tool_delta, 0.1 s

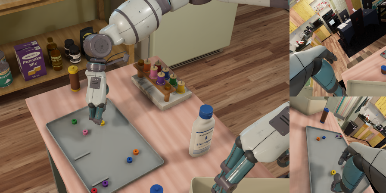R -142 961 928, -1 100 0, -13 0 -99, 20, tips 24 29 133, 26 83 135, 9 55 91. L 204 555 395, 0 100 0, 88 0 47, 119, tips 22 14 152, 30 -130 154, 6 -130 154. Base. Camera 1886, 1 68 73, 100 -2 0

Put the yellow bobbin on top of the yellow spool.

R500500500500500500498t500502499i500500500m500500502 L500500500 B500500500
